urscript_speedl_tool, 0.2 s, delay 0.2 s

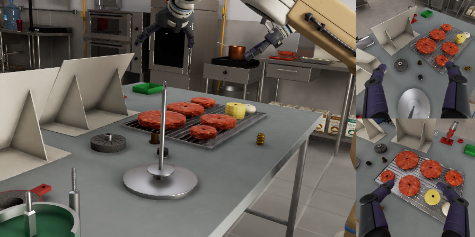R 282 134 1411, -75 66 7, 9 0 100, 94, tips 0 -55 146, 0 55 146. L -32 71 988, -23 61 76, 96 0 29, 126, tips 0 75 146, 0 -74 147. Base. Camera 1267, 2 27 96, 100 -6 0

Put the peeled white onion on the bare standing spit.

speedl(in_tool([0.000, 0.002, 0.002, 0.00, 0.00, 0.00]), a=5) # right
rq_move(65) # right
set_thumb([0.000, 0.000, 0.000]) # right
set_index([0.000, 0.000, 0.000]) # right
speedl(in_tool([0.001, -0.001, 0.003, 0.00, 0.00, 0.00]), a=5) # left
rq_move(0) # left
set_thumb([0.000, 0.000, 0.000]) # left
set_index([0.000, 0.000, 0.000]) # left
set_base([0.176, 0.051, -0.42])
